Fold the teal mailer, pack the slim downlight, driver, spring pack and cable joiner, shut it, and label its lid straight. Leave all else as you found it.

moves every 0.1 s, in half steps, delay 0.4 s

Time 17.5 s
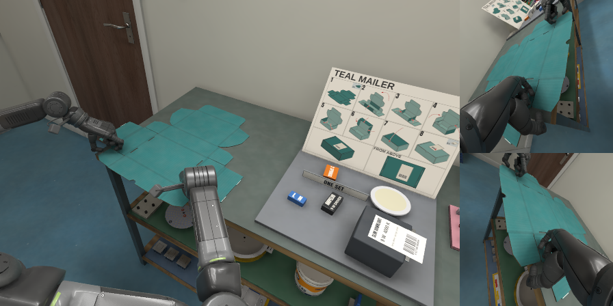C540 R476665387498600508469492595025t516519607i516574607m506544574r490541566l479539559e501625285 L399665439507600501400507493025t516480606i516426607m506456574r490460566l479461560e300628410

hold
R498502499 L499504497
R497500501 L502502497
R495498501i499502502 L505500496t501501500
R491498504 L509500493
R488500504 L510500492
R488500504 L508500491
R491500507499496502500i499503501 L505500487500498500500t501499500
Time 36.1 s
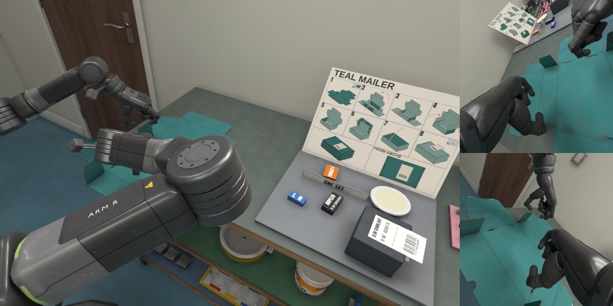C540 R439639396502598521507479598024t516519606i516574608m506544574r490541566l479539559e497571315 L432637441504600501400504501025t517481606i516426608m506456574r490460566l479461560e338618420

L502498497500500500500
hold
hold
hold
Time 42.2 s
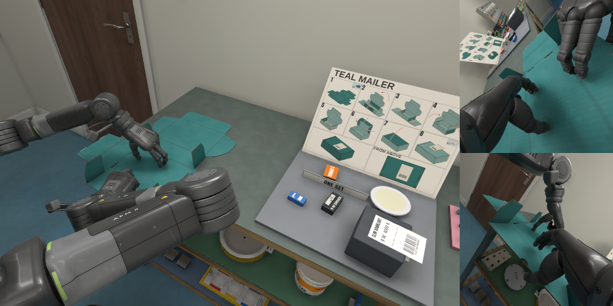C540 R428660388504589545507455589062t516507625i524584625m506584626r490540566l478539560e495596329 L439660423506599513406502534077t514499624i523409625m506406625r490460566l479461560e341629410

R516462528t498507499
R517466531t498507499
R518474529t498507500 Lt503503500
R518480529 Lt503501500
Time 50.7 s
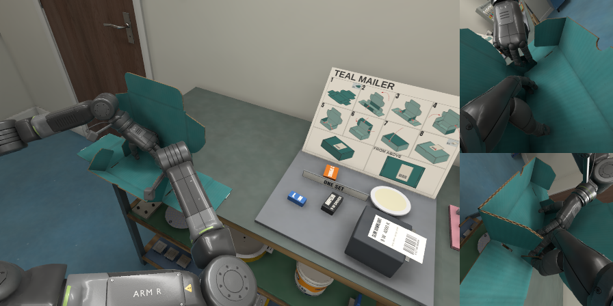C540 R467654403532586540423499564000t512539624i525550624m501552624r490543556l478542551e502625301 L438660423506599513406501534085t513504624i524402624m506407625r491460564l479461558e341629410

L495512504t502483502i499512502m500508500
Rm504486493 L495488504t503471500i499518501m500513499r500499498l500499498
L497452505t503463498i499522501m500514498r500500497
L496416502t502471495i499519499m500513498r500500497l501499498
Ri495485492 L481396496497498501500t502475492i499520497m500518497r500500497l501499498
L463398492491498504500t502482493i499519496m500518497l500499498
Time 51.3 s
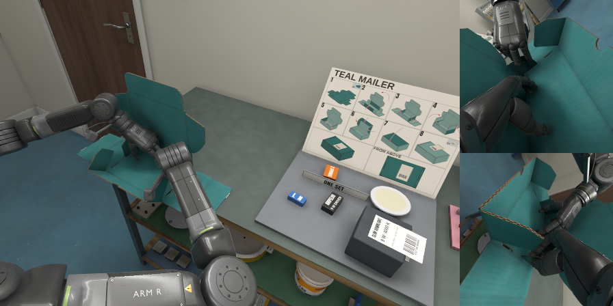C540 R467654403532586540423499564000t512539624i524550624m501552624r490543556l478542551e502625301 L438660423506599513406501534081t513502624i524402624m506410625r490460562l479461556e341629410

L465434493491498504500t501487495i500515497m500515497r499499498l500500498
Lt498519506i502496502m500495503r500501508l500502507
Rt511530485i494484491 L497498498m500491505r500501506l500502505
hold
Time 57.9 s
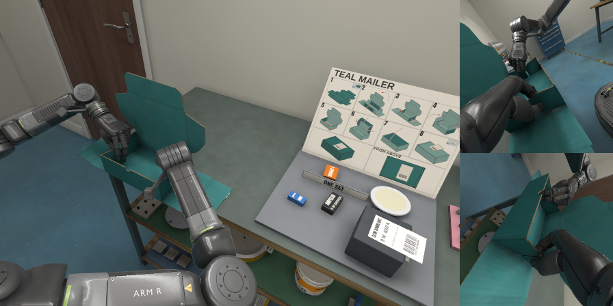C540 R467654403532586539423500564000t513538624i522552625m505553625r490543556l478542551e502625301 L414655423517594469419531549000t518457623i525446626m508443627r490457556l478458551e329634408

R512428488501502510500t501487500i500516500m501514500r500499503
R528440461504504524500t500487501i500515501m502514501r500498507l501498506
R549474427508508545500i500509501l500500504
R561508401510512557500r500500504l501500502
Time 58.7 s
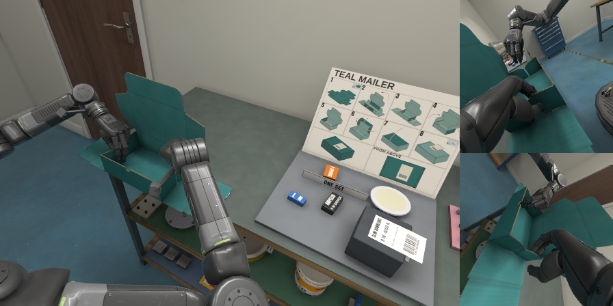C540 R473641392514590542428480567033t514523624i524571625m505571625r490541563l478540556e506619290 L414655423518594470419531549000t518456623i525446626m508443627r490457556l478458551e329634407

R544522433510510541500t501500500r500499501l501500501
R537528450515510530500e485478447
R527534463515508521500 Le492504498
R526536469516508516500l500499501e479524469
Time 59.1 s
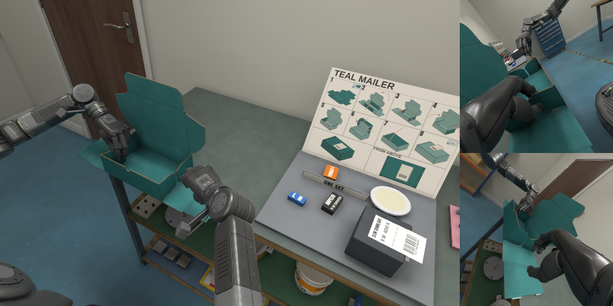C540 R483644373484586549447451569035t514522624i524572625m506572625r490541565l478540558e505615260 L414655423518594470418531549000t517456623i525446626m508443627r490457556l478458551e328634407

R526538469518508517500e466562468 L498524499499498502500
R530560465524512519500e438616468
R537584462531518518500e408656475
R524602475531518514500e394664502
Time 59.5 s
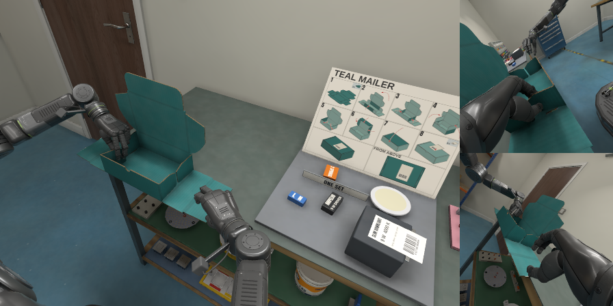C540 R490649363471576559463435566035t515522624i524572625m506572625r490540566l479540559e502611248 L414655423518594470418531549000t517456623i525446626m508443627r490457556l478458551e328634408

R501606498526512511500e396650533
R474582524515506506500e413614548
R457548537505502503500e430578542
R462508533e455544524
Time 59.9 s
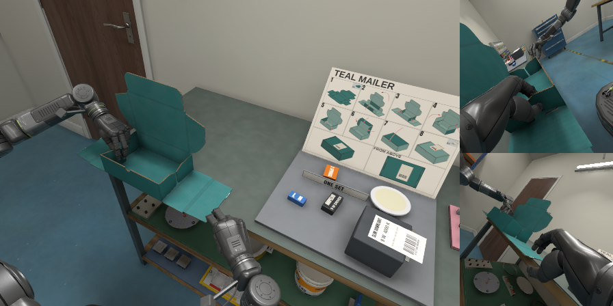C540 R497662356469559574478420555035t515522624i524572625m506572625r490540566l478539560e490632242 L414655423518594470418531548000t517456622i525446626m508443627r490457556l478458551e328633408

R473486521500500500500e471524510
R486464512e489506498
R490450508m500501500
R492434514497498498500
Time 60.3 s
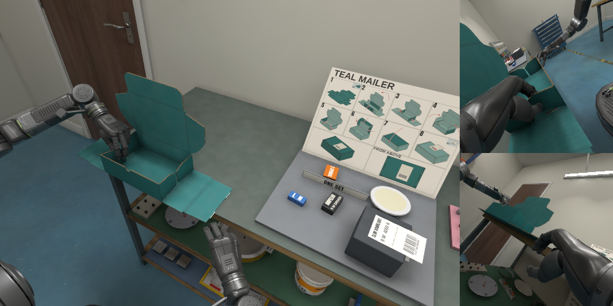C540 R492675360470550581483414547035t515522624i524572625m506572625r490540566l478539560e472656249 L414655423518594470418531548000t517456622i525446626m508443627r490457556l478458551e328633408

R488422521492494498500
R480414537489486496500
R473412554487478495500e590440533
R468420569485470494500e596440562
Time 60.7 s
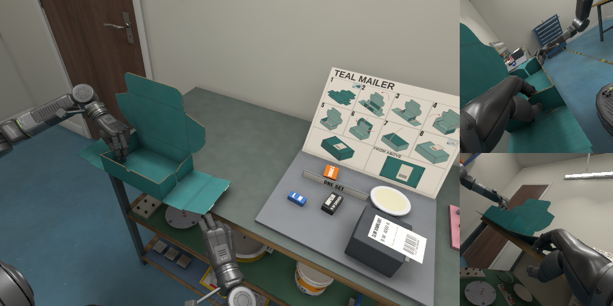C540 R489668362470550581483414548035t515522624i524572625m506571625r490540566l478539560e469658250 L414655423518594470418531548000t517456622i525446626m508443627r490457556l478458551e328633408

R465432577486464492500m500502500
R462448580485464491500m500501500
R459462580486468489500m500499500
R456474574485470486500m500499500
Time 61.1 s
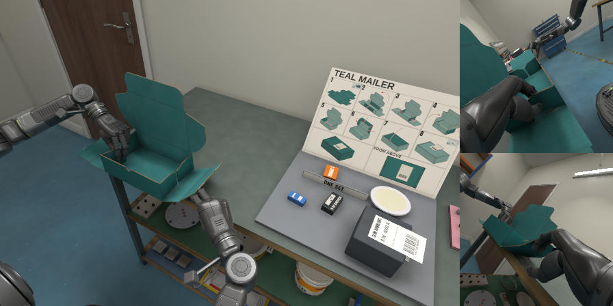C540 R485651370463557573475418552035t515522624i524572625m506572625r490540566l478539560e481650252 L414655423518594470418531548000t517456622i525446626m508443627r490457556l478458551e328633408

R453482567485474486500
R453492558484478484500i500502500
R454502549482482480500
R465506535484488481500i500505501
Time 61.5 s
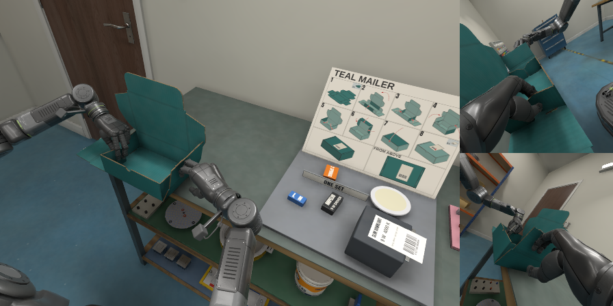C540 R476642385452567556457426551034t515522624i524571625m506572625r490540566l478539560e495642272 L414655423518594470418531548000t517456622i525446626m508443627r490457556l478458551e328633408

R480508521i500507502
R492506509i500510502
Ri500510502
Ri501510502
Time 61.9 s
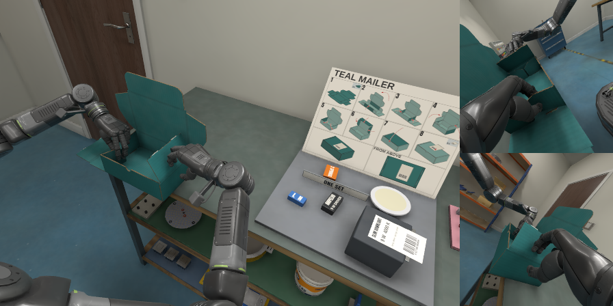C540 R468641395453579540441438552032t515522624i523566624m506572625r490540566l478539560e498638290 L414655423518594470418531548000t517456622i525446626m508443627r490457556l478458551e328633408

hold
hold
hold
hold
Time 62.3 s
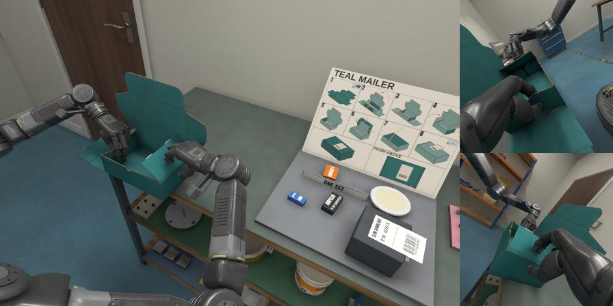C540 R467641396455581538438441552034t515522624i523571625m506572625r490540566l478539560e498636294 L414655423518594470418531548000t517456622i525446626m508443627r490457556l478458551e328633408

R492508509493496491500i501502500 L498514499495500504500
R488514516487492483500 L500506500492502505500
R488516521485490482500i501501500e504474540 L500502500492502505500
R490516517485490482500i500499500 L500498500
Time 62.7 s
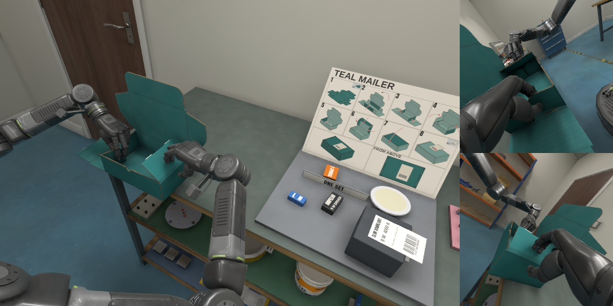C540 R466641396455581538438441552036t515522624i524575626m506572625r490540566l478539560e498636294 L414655423518594470418531548000t517456622i525446626m508443627r490457556l478458551e328633408

R490522513482490475500i499496499 L500500500496500502500
R490530508476492467500m500503502 L500500500
R494530506473494463500
R497522505475496464500i500499500
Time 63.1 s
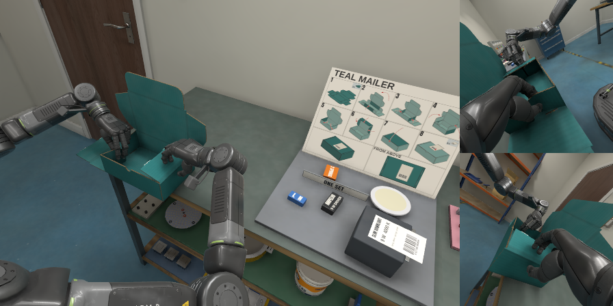C540 R465643399461588529430452553036t515522624i525576626m506570624r490540566l478539560e499633300 L414655423516593467418531549000t517457623i525446626m508443627r490457556l479458551e329633408

R498514503477496465500
R498510503478498466500
R495512504478498466500m500498500
R493512503477500468500
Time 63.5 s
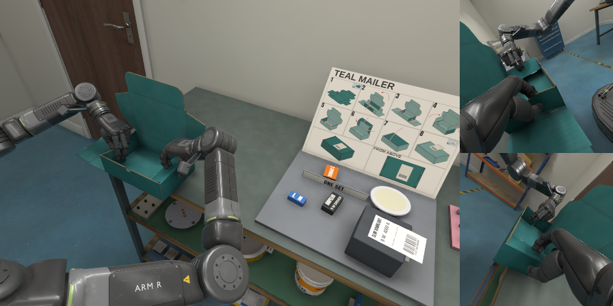C540 R464648400480597512419477555036t515522624i524572625m506574626r490540566l478539560e499627308 L414654423515593467418531549000t517457623i525446626m508443627r490457556l478458551e329632408

R493510503477500468500m500497500
R493506503481500470500
R495504501487500478500
hold
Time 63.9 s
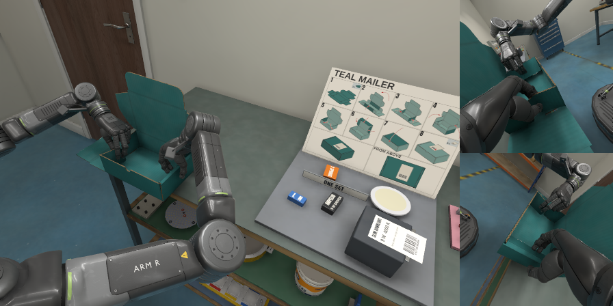C540 R464651401504600497416505555036t515522624i524572625m506574626r490540566l478539560e498620317 L414654423515593466418531549000t517457623i525446626m507443627r490457556l478458551e329632408

hold
hold
Rm499498499
Rt500502500i500498500m500498499 Lt503470484i495518492m497518490
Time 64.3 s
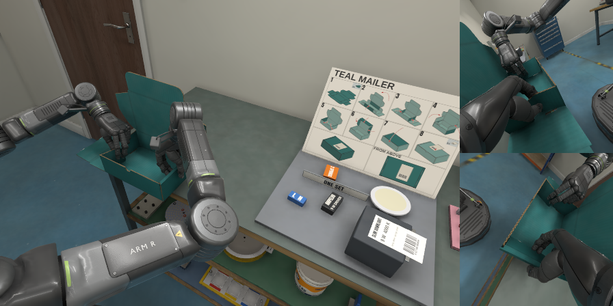C540 R464652401521597485419526553035t515522624i524572625m507572626r490540566l478539560e495615325 L414654423515593466418531549000t517457623i525446626m507444627r490457556l478458551e329632408

Rt500504500i500496500 Lt504467481i494520491m497519489
Rt500504500i500496500m500499500 Lt504467480i496521490m496519488
Rt500499500i500496500
Rt500506499m500497499 Lt504467480m496519488
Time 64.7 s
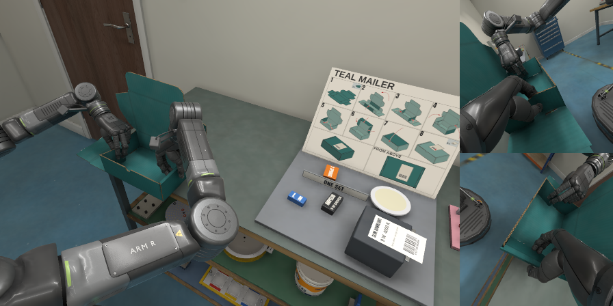C540 R464652401521597485419526553035t515522624i524572625m506572626r490540566l478539560e495615326 L414654423515593466418531548000t517457623i525446626m508444627r490457556l478458551e329632408

Rt501521494i499490497m500489496r500501498l501501498
Rt501517496i499493498m500492497r500500497
R501498498t501516496i499492498m500493498l501500497
R498498499t502515496i499495499m500496500r500500497l500500498
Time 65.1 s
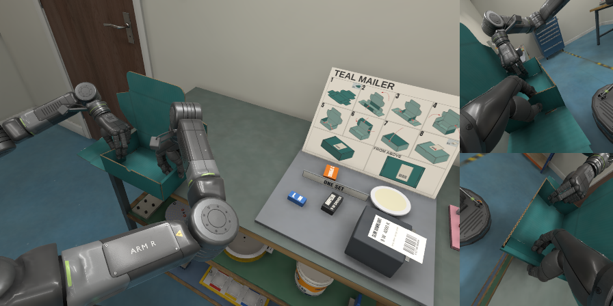C540 R464652401521597485419526553032t515523624i524569625m506572625r490540566l478539560e495615325 L414654423515593466418531548000t516456622i523446626m509444626r490457556l478458551e329632408

Rt502516496i499494499m500495500l500500498
Rt502517495i499494499m499495499r500501498l500501498
Rt502519494i499493498m499493498r500501498
Rt503520493i499492497m499492497l500501498
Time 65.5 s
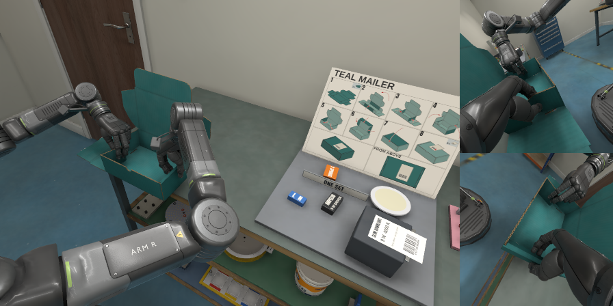C540 R465652400521596485419526553019t515530623i523563624m506565623r490540563l479539557e495615325 L414654423514593466418530548000t516456622i523446626m506444626r490457556l478458551e330632408

R497498498t503521492i499491497m500491497
Rt503523492r499501499
R497498498i499492498m500492497
Rt503523491i499491497m500492497r500501499
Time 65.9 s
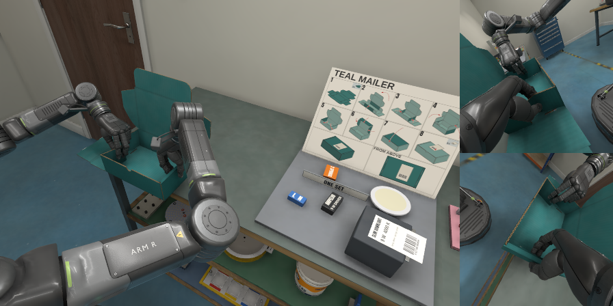C540 R465652401521596485419526553016t514531623i523561624m506564624r490541561l479540555e495615325 L414654423514593466418531548000t516456622i523446626m506444626r490457556l478458551e330632408

R496498500t504524491i499490497m499492497
Rt504524490i499490497m499492497r500500499l500500499
Rt504524490i499490497m499492497r500500499
R496498500t504526489i499489496m500491497
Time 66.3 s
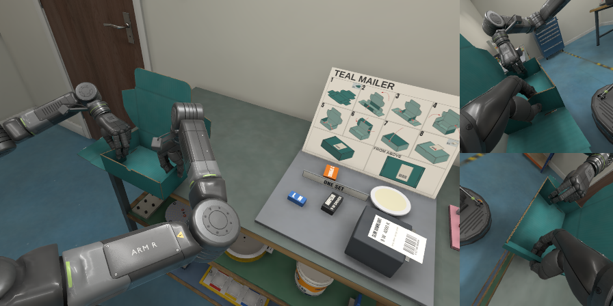C540 R465652400522596485419526553009t515535623i523559624m506560623r490542559l478541554e495615325 L414654423514593466418530548000t515456622i523446626m506443626r490457556l478458551e330632408

Rt505527488i498488496m500490496r500501499
Rt505529486i498488495m500489495
Rt505530486i498487495l500501499
R497500498t505531485i498486494r500500499
Rt505532484m499488494
R497500498
R499500497501500503500t505533483i497485494m499487494
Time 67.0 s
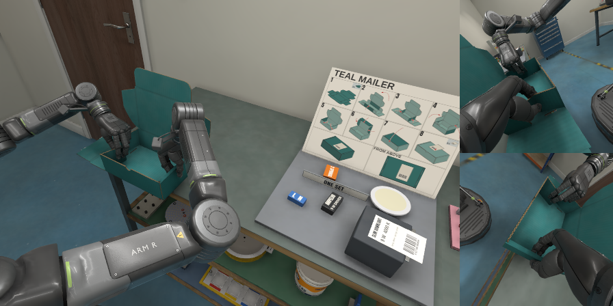C540 R466652400521597485419526553005t515537623i523556624m506558624r490542558l478541553e495615325 L414654424514593466418531548000t515456622i523446626m506443626r490457556l478458551e330632408

R499500497504500505500t506534482i496485493r500501499l501500499
R500498496505500508500
R500498496507500509500
R502498497507500511500i498483492m499486493e509504485
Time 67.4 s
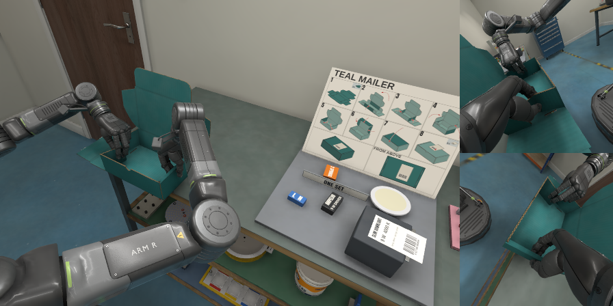C540 R466652400521597485419526553004t515537623i524556624m506558624r490542557l478542552e495615325 L414654424514593466418531548000t515456622i523446626m506443626r490457556l478458551e330632408

R502498497507500511500
R504498498509500512500
R504496498509500512500
R505496496509500512500
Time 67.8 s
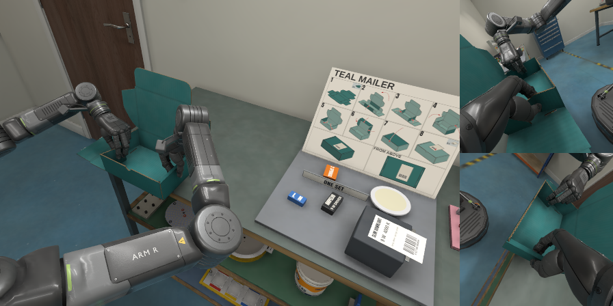C540 R466652400516598489418519554004t514538623i521557624m507558624r490543556l479542551e496616322 L414654424514593466418531548000t515456622i523446626m506443626r490457556l478458551e330632408

R503496495507500511500t506532483m497485492
R502496497509500512500
R502496497509500512500
R502498497507500511500
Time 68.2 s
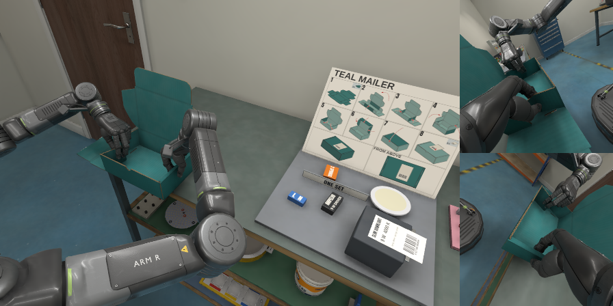C540 R466652400507600495417509555003t514539622i521557624m508558624r490543556l479542551e498618319 L414654424514593466418531548000t515456622i523446626m506443626r490457556l478458551e330632408

R504496498507500509500
Rt508530484i500481491
hold
hold
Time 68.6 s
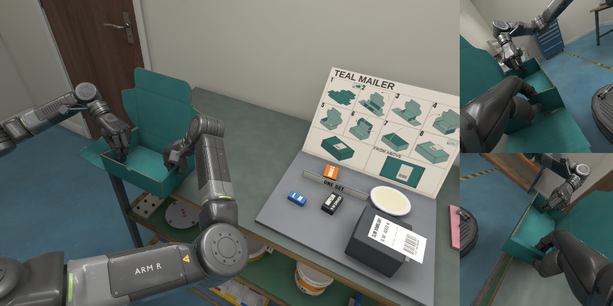C540 R466651400498600500416499555003t513540622i520557625m503559625r490543556l479542551e499620315 L414654424514593466418531548000t515456622i523446626m506443626r490457556l478458551e330632408

R498502499498502496500t504524489i497488495m502489494r499500499 Lt504473486i497517492m499516491
R496510500493502491500t502517493i497492497m502492496 Lt503480491i498513494m500512494
R496514500495500492500t501512496i497494498m502494497 Lt503485494i497510496m500510495
R497522498t501508497i499495498m501496498 Lt503488495i495508497m501508496
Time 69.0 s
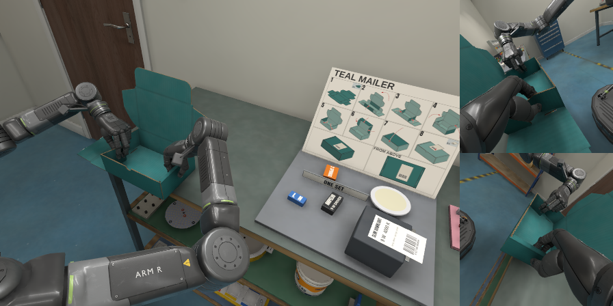C540 R467651400496600502416495554003t515540622i525557625m503558625r490543556l479542551e499622314 L414654424515593466418531548000t515456622i523446626m506443626r490457556l478458551e330632408

R497528498t501506498i499496498m500497498 Lt503490496i496508497m500508496
R498532496t501505499m500497499 Lt503492497i497508497m500507497
R499534497i499498499m500498499 Lt503493498i498507497m500506497
R500534496i499499500m500499500r500500501 Lt503494498
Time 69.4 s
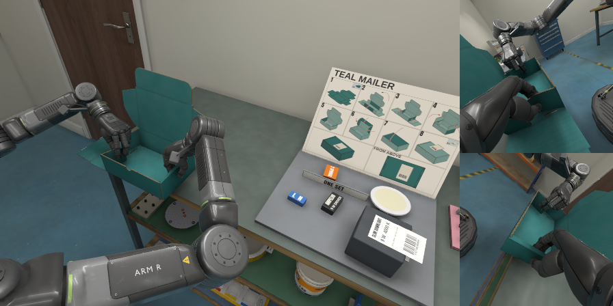C540 R467652400500600500417500555004t515539623i524558625m506559624r490543556l478542551e499621315 L414654423515593466418531548000t514457623i525446626m506443627r490457556l478458551e330632408

R500534496t501507498 Li498506498m500505498
R501534494t501506498 Lt504494499i498506498
Rm501500500l500500501 Lt504495499
Rr500500502 Lm499505498
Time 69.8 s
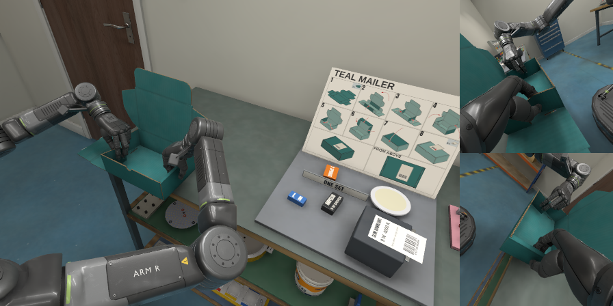C540 R466653400500600502416499555006t515536624i523556624m506557623r490543554l478542550e499621315 L414654423515593466418531548000t514457623i524446626m507443627r490457556l478458551e330632408

hold
Rt500506499r500500503
Ri501500500 Lr500500501
Rm499501500
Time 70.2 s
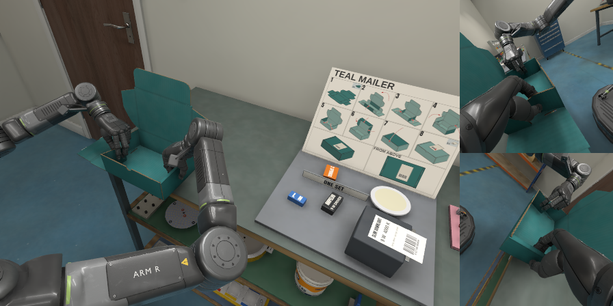C540 R466653400501600503416499555007t515535624i523556624m506558624r490543554l478542551e499622315 L414654423515593466418531548000t515457623i524446626m507442627r490457556l478458551e330632408

hold
Rt501505498r500499502 Lm500504498l500500501
R500524496t500502499r500500501 L501500498t502498499i499503499m500502499
R502514497t500499500m501499500r500500501 L501498498t500501500i500499500m499500500l500500499
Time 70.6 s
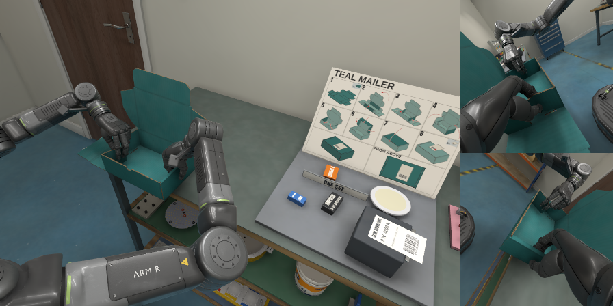C540 R466653400501600503416499555007t515535624i523556624m507558624r490543554l478542551e499622315 L414654423515593466418531548000t515457623i524446626m506442627r490457556l478458551e330632408

R502512497487502495500i500501500m501501500 L501496498m500499500l500500499
R499514497481502482500t500499500i500502500m501502500 L498494499t500502500i500498500m500498500
R498518499475502471500t500498500i500503500m500503500 L498480499t500502500i500498500m500498500
R497520498475500468500m500501500 L499458497t500503500i500497500m500497500
R497520498475500468500r500500501 L487436499502494497500t500510501i500491500m500493499r500502503l500500501
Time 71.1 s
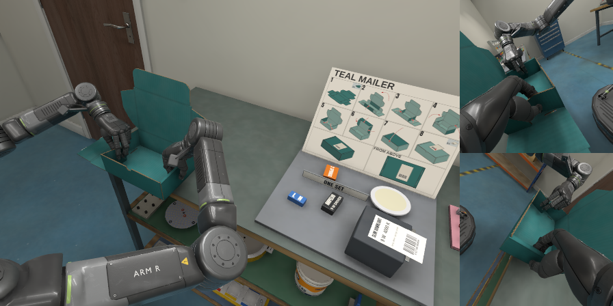C540 R466653400501600502416500555008t515534624i524557624m506559624r490543554l478542551e499622315 L414654423515593466418531548000t515458623i524445626m506442627r490457557l478458552e330632408

R497516498475500468500 L465422505506482494500t501516501i500486500m500489499r500501503l501502505
R496512500477500468500 L427438512510464487500t501515501m500490499r500503504l501502504
R497514498481500473500 L389470518515446479500m500494499r500503504l501502506
R498516499486500480500 L374500520515442474500r500502504e307510424
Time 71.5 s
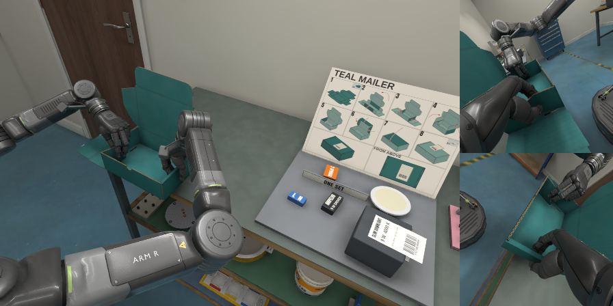C540 R466655400518598489418521554012t515532624i524559624m507561624r490543554l478542551e496618322 L414651423515593466418531548005t514461623i524443626m506439627r490457557l478458551e330631409

R498514496 L383512516514448473500r500500502l500501504e322490412
R499516497t501506500 L401520513509456473500t500501500r500500502l500500502e356482409
R502518497t501508499m500497500 L413532513507466469500r500500502e388494407
R502518497t501509499e499500502 L426544511502476466500r500500502
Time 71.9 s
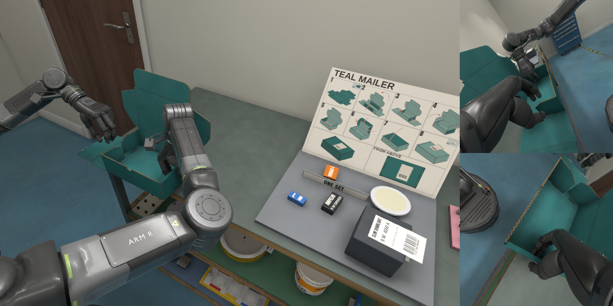C540 R467657400538589475425545549016t515530624i524560624m507561624r490543555l478542551e492614331 L401639426529593477412536531033t515476624i524429626m506428626r490460561l479460556e309631406

R502518497t501511499 L430554512498480464500r500499501
Rt501507499i499502501m499500501r500497511l501497508 L429572513499480460500
Rt501509498i499500500m499499500r500497510l501497507 L428600515503478453500
Rt501513497i499497499m499497499r500499505l501499503 L443620513503478455500
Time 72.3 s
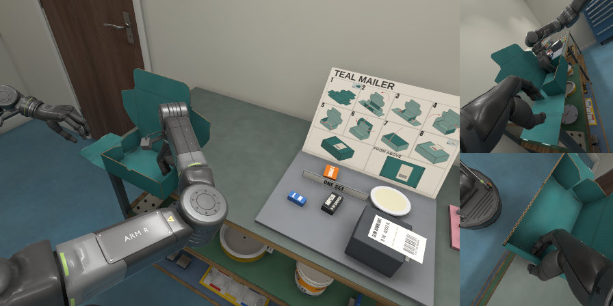C540 R466658400540587473427549548021t514525625i524561624m507562624r490543555l478542551e490613332 L380642430552585498415552506035t515478624i524429626m506428625r490461565l478461559e278629387

Rr500501497l501501498 L472628509503482460500e581608427
Rt502515496i500495498m499494498r500500497 L511602497502490473500
Rt502519495i499493498m499492497r500500497l501501498 L547558484501496487500
Rt502519495i499492498m499491497r500500497l500501498 L552514480
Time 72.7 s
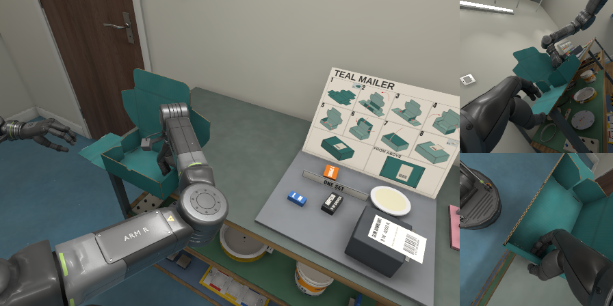C540 R466658400540588473427548548020t515527624i523562625m507563625r490540563l478539557e491613332 L366656434574567508434575495035t515478624i524429626m506428625r490460566l479461559e275644367

Rt502519495i498490497m499489496l500500498 L537486485
Rt502519494i499491497m499490496r500501497l500500498 L520464491
Rt502516495l500501498 L512450496e478484506
Rt502514497i499492498m500491497l500501498 L515436498501504503500
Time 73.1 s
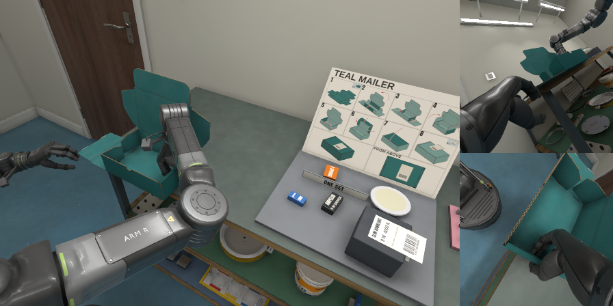C540 R466658400540588473426548548014t515532622i523560624m506562624r490541560l479540555e491613332 L366675434585550516451587491035t515478624i524429626m506428625r490460566l479461559e288661356

Rt502512497i499493498r499501499 L524422498499506506500
Rt502511498m500492498 L541414501498514511500
Rt501510498i499495498m499494498 L559410503500522516500m501500500e482444589
Rt501508499i499496498m499495498 L573418506499530518500
